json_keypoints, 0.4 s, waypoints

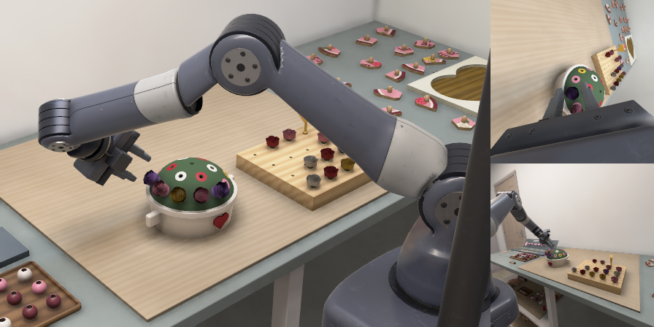R 605 190 133, 15 -74 -66, -10 -68 73, 34. Base. Camera -461 935 881, 63 -60 -50, -68 -74 3
{"arm": {"points": [587.0, 277.8, 212.6, 607.5, 207.9, 113.4, 602.0, 171.1, 153.1]}, "base": [0.0, 0.0, 0.000]}

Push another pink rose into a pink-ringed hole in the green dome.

{"arm": {"points": [597.5, 207.1, 254.8, 625.5, 146.4, 150.7, 608.2, 103.2, 188.5]}, "base": [0.0, -0.1, 0.000]}
